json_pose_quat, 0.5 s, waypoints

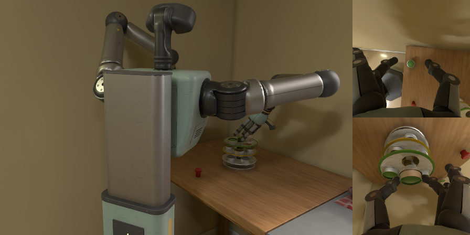R 593 -204 187, 18 47 -86, -93 37 0, 44, tips 0 -33 145, 23 77 145, 0 29 146, -23 83 144. L 498 276 299, 24 44 -87, 87 -49 0, 59, tips 0 40 145, 23 -101 131, 0 -38 147, -23 -102 129. Base. Camera -836 -468 582, 88 41 -22, 42 -91 1
{"right": {"position": [0.593, -0.204, 0.187], "rotation": [0.216, -0.543, 0.798, 0.149], "gripper": 0.044, "thumb": [0.000, -0.033, 0.145], "index": [0.023, 0.077, 0.145], "middle": [0.000, 0.029, 0.146], "ring": [-0.023, 0.083, 0.144]}, "left": {"position": [0.498, 0.276, 0.299], "rotation": [0.132, -0.833, -0.490, -0.221], "gripper": 0.059, "thumb": [0.000, 0.040, 0.145], "index": [0.023, -0.101, 0.131], "middle": [0.000, -0.038, 0.147], "ring": [-0.023, -0.102, 0.129]}, "base": [0.000, 0.000, 0.000]}

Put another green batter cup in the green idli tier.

{"right": {"position": [0.592, -0.206, 0.152], "rotation": [0.216, -0.543, 0.798, 0.150], "gripper": 0.029, "thumb": [0.000, -0.021, 0.142], "index": [0.023, 0.078, 0.145], "middle": [0.000, 0.013, 0.142], "ring": [-0.023, 0.088, 0.140]}, "left": {"position": [0.497, 0.276, 0.300], "gripper": 0.060, "thumb": [0.000, 0.040, 0.146], "index": [0.023, -0.104, 0.128]}}
